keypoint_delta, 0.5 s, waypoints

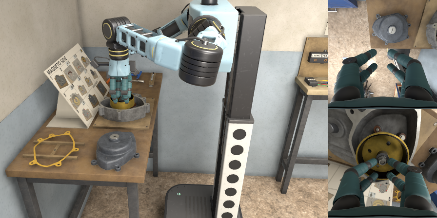R -206 572 1185, -8 100 -2, 34 1 -94, 21, tips 18 -18 131, 19 18 131, -19 18 131, -19 -18 130. L -136 413 854, 0 100 0, 6 0 100, 23, tips 19 19 131, 19 -20 131, -19 -20 131, -19 20 131. Base. Camera 1520, 0 47 88, 100 0 0

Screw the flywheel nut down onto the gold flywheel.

R509500496496500445540500523t500500500i500500500m500499500r500500500 L500500501500500495500500504t500500500i500501499m500500499r500501500 B500500500
